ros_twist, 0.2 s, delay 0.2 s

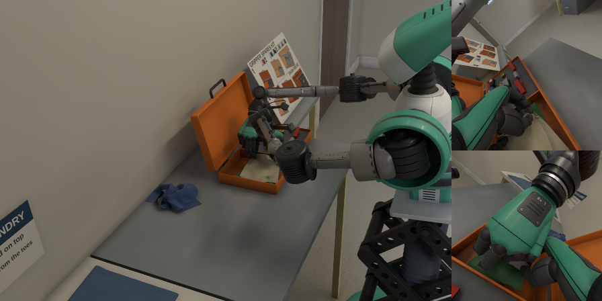R 594 -137 859, 0 8 -100, -1 100 8, 2, tips 16 41 122, 23 58 125, 6 57 124, -10 43 56, -22 41 51. L 510 -140 858, -1 8 -100, 1 100 8, 0, tips 15 -43 122, 24 -56 124, 6 -57 124, -10 -43 56, -22 -42 51. Base. Camera -54 1327 1838, 40 -76 -51, -90 -43 -6

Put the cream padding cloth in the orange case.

right_twist: {linear: {x: 0.001, y: -0.008, z: 0.005}, angular: {x: -0.07, y: -0.01, z: 0.00}}
right_gripper: {position: 0.026}
right_thumb: {thumb_x: -0.003, thumb_y: -0.074, thumb_z: 0.012}
right_index: {index_x: 0.004, index_y: 0.046, index_z: 0.007}
right_middle: {middle_x: 0.000, middle_y: 0.047, middle_z: 0.007}
right_ring: {ring_x: 0.000, ring_y: -0.002, ring_z: 0.010}
right_little: {little_x: 0.004, little_y: -0.008, little_z: 0.026}
left_twist: {linear: {x: -0.001, y: -0.009, z: 0.002}, angular: {x: -0.01, y: 0.01, z: 0.00}}
left_gripper: {position: 0.026}
left_thumb: {thumb_x: -0.005, thumb_y: 0.076, thumb_z: 0.010}
left_index: {index_x: 0.001, index_y: -0.050, index_z: 0.007}
left_middle: {middle_x: 0.000, middle_y: -0.050, middle_z: 0.007}
left_ring: {ring_x: 0.000, ring_y: 0.008, ring_z: 0.030}
left_little: {little_x: 0.002, little_y: 0.008, little_z: 0.026}
cmd_vel: {linear: {x: 0.000, y: 0.000}, angular: {z: 0.00}}
